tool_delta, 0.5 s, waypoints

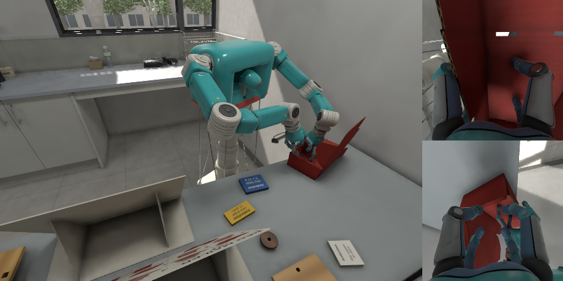R 397 512 684, 47 88 6, 52 -33 79, 49, tips 0 -31 123, 31 0 123, 0 31 123, -31 0 123. L 498 610 788, -11 98 14, 99 12 -9, 83, tips 0 47 123, 49 0 123, 0 -49 123, -66 0 120. Base. Camera 630, 0 57 82, 100 0 0

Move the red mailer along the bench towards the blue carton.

R507498503521518465489t500506498i492500498m500493498r508500498 L504499514503505501499t500500501i500500500m500500500r512500503 B500500500
